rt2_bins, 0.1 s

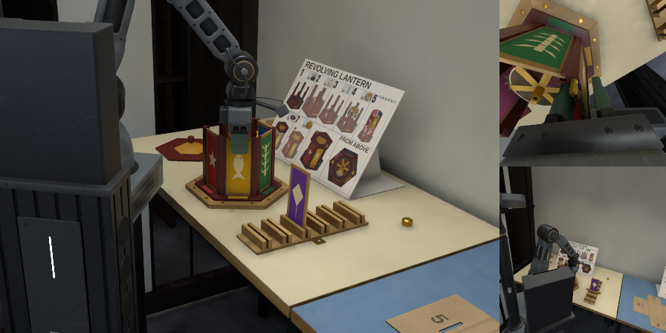R 166 -299 948, 0 0 -100, -99 -16 0, 30. Base. Camera -1200 -533 1449, 92 14 -37, 16 -99 2

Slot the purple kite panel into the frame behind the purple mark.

0 128 128 138 128 128 128 174 128 128 128
